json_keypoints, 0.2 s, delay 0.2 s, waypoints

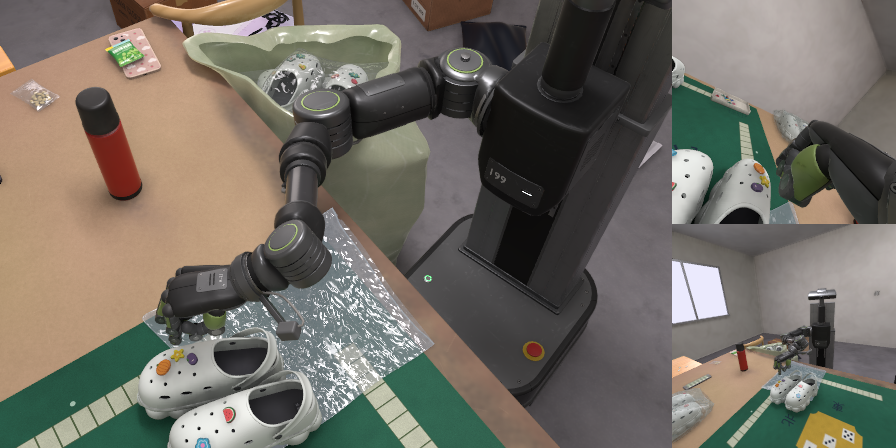R 682 -185 139, 37 -15 -92, 62 -70 36, 0, tips 23 46 76, 21 53 110, 6 50 71, -12 46 64, -27 44 58. Camera 878 259 982, -46 -39 -80, -65 76 1
{"arm": {"points": [637.9, -166.7, 249.0, 675.8, -178.0, 135.3, 688.1, -192.0, 142.6], "thumb": [23.1, 46.1, 75.8], "index": [20.6, 53.4, 110.0], "middle": [6.2, 49.7, 70.7], "ring": [-12.3, 45.8, 63.8], "little": [-26.6, 43.7, 57.9]}}

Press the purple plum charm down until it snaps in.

{"arm": {"points": [652.0, -173.6, 233.6, 691.2, -183.9, 120.2, 703.6, -197.7, 127.5], "thumb": [23.4, 45.9, 75.9], "index": [20.4, 53.1, 109.8], "middle": [6.2, 49.7, 70.6], "ring": [-12.4, 46.3, 64.7], "little": [-27.1, 43.8, 58.6]}}
